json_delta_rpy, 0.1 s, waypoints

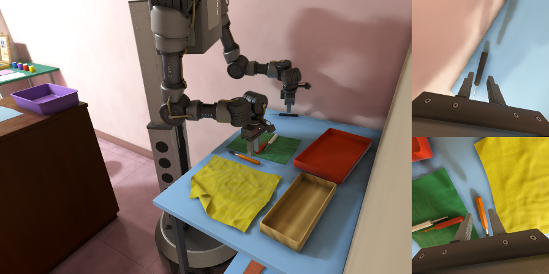R 300 -153 60, 1 0 -100, -49 -87 -1, 36. L 459 292 60, 5 38 -92, -3 -92 -38, 30. Base. Camera 339 -1032 623, -22 84 -49, 97 22 -7

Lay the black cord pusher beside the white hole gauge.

{"right": {"position": {"x": -0.7, "y": -0.1, "z": -36.9}, "rotation": {"roll": -0.2, "pitch": 0.1, "yaw": -0.6}, "grip": 0.28}, "left": {"position": {"x": 0.6, "y": 16.2, "z": -37.1}, "rotation": {"roll": -0.3, "pitch": 2.5, "yaw": -0.5}}, "base": {"forward": -0.1, "left": 0.0, "turn_left": 0.0}}
